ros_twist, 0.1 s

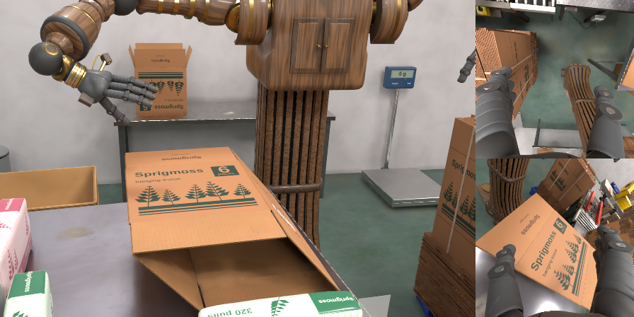R 388 -554 339, -7 84 -54, 65 45 61, 126, tips 0 -75 145, 23 74 147, 0 74 147, -23 74 147. L 436 370 421, 0 0 -100, 0 -100 0, 126, tips 0 76 145, 23 -74 147, 0 -74 147, -23 -74 147. Camera 1574 -511 669, -92 17 -37, 17 99 3

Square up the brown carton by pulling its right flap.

right_twist: {linear: {x: -0.072, y: -0.021, z: -0.091}, angular: {x: 0.52, y: 0.09, z: -0.48}}
right_gripper: {position: 0.126}
right_thumb: {thumb_x: 0.000, thumb_y: 0.000, thumb_z: 0.000}
right_index: {index_x: 0.000, index_y: 0.000, index_z: 0.000}
right_middle: {middle_x: 0.000, middle_y: 0.000, middle_z: 0.000}
right_ring: {ring_x: 0.000, ring_y: 0.000, ring_z: 0.000}
left_twist: {linear: {x: 0.000, y: 0.000, z: 0.000}, angular: {x: 0.00, y: 0.00, z: 0.00}}
left_gripper: {position: 0.126}
left_thumb: {thumb_x: 0.000, thumb_y: 0.000, thumb_z: 0.000}
left_index: {index_x: 0.000, index_y: 0.000, index_z: 0.000}
left_middle: {middle_x: 0.000, middle_y: 0.000, middle_z: 0.000}
left_ring: {ring_x: 0.000, ring_y: 0.000, ring_z: 0.000}
